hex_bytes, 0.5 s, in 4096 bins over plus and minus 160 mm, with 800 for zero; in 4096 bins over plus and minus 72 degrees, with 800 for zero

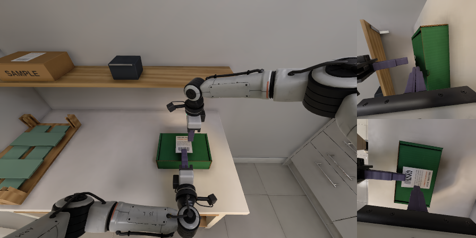R 56 482 372, 0 100 0, 0 0 100, 0. L 25 513 315, 0 22 98, 0 98 -22, 0. Base. Head 0 44. Camera 1375, 0 69 72, 100 0 0

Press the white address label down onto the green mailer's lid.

96E7F5996800800800FF5800805802800800800FFF800800800800800
